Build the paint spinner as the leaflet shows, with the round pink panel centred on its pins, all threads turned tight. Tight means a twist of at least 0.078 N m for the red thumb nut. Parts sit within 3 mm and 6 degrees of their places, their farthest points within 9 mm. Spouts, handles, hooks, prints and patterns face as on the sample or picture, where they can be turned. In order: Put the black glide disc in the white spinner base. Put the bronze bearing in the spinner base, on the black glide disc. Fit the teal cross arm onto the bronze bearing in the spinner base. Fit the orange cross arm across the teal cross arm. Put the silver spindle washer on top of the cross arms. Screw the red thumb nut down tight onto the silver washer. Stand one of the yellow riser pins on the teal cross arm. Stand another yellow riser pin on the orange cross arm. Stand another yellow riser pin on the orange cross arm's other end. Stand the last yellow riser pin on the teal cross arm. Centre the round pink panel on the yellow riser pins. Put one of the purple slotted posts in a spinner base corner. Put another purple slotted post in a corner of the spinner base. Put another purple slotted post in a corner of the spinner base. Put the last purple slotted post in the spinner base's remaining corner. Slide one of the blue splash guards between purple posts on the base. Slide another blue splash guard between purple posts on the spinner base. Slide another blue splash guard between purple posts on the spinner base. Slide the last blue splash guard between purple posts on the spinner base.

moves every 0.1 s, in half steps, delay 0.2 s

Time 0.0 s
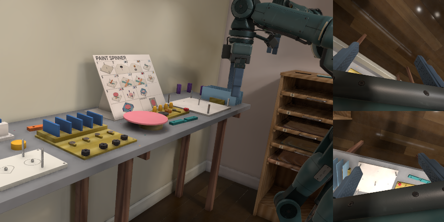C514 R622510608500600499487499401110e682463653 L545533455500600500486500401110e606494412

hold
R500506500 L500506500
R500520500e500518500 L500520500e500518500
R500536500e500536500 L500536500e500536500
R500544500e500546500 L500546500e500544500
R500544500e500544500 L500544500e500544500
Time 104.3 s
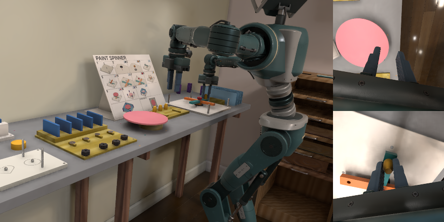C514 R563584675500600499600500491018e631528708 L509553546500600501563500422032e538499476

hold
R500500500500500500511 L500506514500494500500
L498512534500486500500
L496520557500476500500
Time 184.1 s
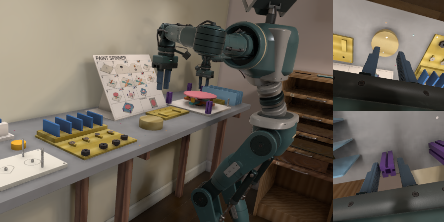C514 R569585750500600501417499556035e632520710 L499553545500600500441500419034e528501475

hold
R502500500500500500478
hold
R500500500
hold
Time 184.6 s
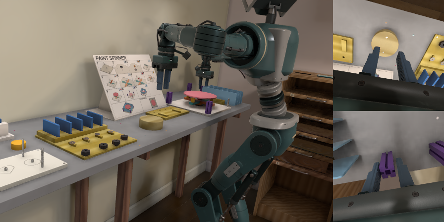C514 R569586750500600501417499556023e632520710 L499553545500600500441500419034e528501475

hold
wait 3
R500484498
R497464492
R485448472
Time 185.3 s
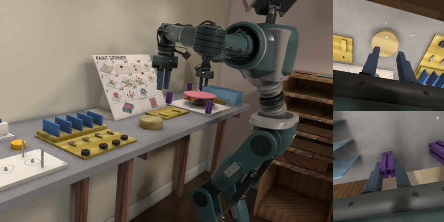C514 R569585750500600501417499556023e632520710 L499553545500600500441500419034e528501475

R474440449
R468446431e500478504
R463458424 Le500506498
R458470418
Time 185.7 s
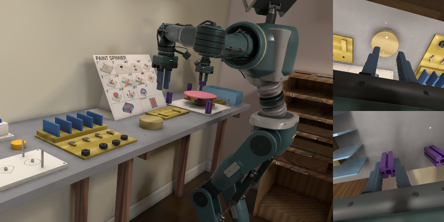C514 R565574742500600502417499556023e634516711 L499553545500600500441500419034e528501475

R456476414498502500500
R456480412
R458488412
R458496414
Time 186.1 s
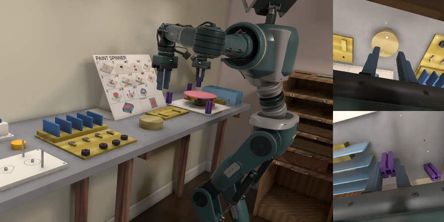C514 R556568724500600501418499557023e629515711 L499553545500600501441500419034e528502475

R461502420
R471514443
R484520470
R495514489
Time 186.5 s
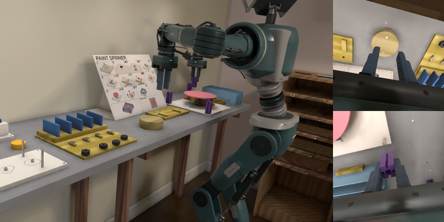C514 R547567706500600501418499557023e621517710 L499553545500600500441500419034e528502475

hold
hold
hold
R500506502
